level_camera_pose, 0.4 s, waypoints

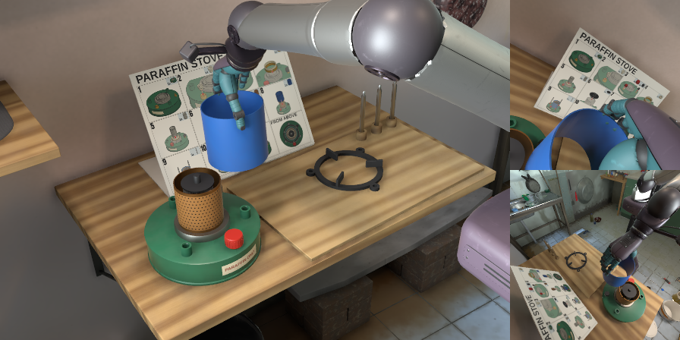R -71 570 1062, 0 100 1, -33 -1 94, 96, tips 16 -22 117, 21 111 121, 4 109 124, -12 105 122, -28 104 102. Base. Camera 868, -2 56 83, 100 4 0
R482643516500600501467499594096t500500500i500500500m500500500r500500500l500500500 B500500500

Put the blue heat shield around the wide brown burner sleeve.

R464639502500600501453500589096t497502500i499491503m501492501r502494501
